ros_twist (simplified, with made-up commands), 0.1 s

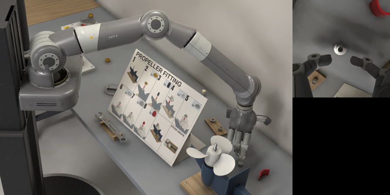R 795 -81 50, 8 -5 -100, -43 -90 1, 42, tips 0 -34 158, 30 125 157, 0 31 160, -30 125 157. Base. Camera 318 -1370 1308, 6 78 -62, 100 -3 5

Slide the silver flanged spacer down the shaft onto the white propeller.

twist: {linear: {x: 0.018, y: -0.009, z: -0.093}, angular: {x: 0.13, y: 0.24, z: -0.02}}
gripper: {position: 0.042}
thumb: {thumb_x: 0.000, thumb_y: 0.000, thumb_z: 0.000}
index: {index_x: 0.000, index_y: 0.000, index_z: 0.000}
middle: {middle_x: 0.000, middle_y: 0.000, middle_z: 0.000}
ring: {ring_x: 0.000, ring_y: 0.000, ring_z: 0.000}
cmd_vel: {linear: {x: 0.000, y: 0.000}, angular: {z: 0.00}}
